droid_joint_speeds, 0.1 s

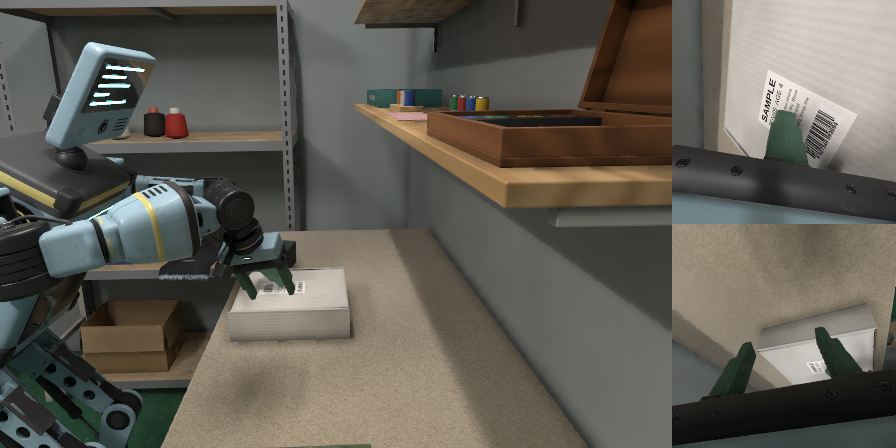R joints 133 51 -93 88 -75 72 -44, 618 -266 183, 27 34 -90, -96 21 -20, 70. L joints 116 13 -92 97 40 -87 0, 607 2 92, 71 4 -71, -71 -4 -71, 0. Torso joints 355. Base. Camera 737 -1146 561, 1 96 -27, 100 -1 -1

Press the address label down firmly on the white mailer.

[0.00, 0.00, 0.00, 0.00, 0.00, 0.00, 0.00, 0.37, -0.01, 0.00, -0.01, 0.00, -0.01, 0.01, 0.00, 1.00, 0.000, 0.000, 0.000, 0.00]
